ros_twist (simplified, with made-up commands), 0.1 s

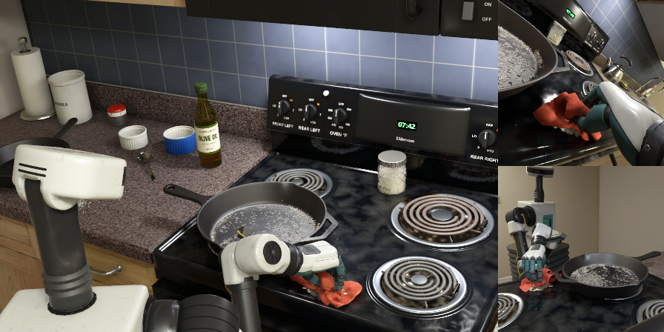R 424 -376 934, 21 -26 -94, 52 -79 33, 3, tips 16 34 125, 22 51 126, 4 53 126, -13 48 122, -27 49 110. Camera -713 -348 1801, 88 9 -46, 5 -99 -9

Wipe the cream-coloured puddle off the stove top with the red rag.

twist: {linear: {x: 0.000, y: 0.000, z: 0.000}, angular: {x: 0.00, y: 0.00, z: 0.00}}
gripper: {position: 0.000}
thumb: {thumb_x: 0.000, thumb_y: 0.000, thumb_z: 0.000}
index: {index_x: 0.000, index_y: 0.000, index_z: 0.000}
middle: {middle_x: 0.000, middle_y: 0.000, middle_z: 0.000}
ring: {ring_x: 0.000, ring_y: 0.000, ring_z: 0.000}
little: {little_x: 0.000, little_y: 0.000, little_z: 0.000}
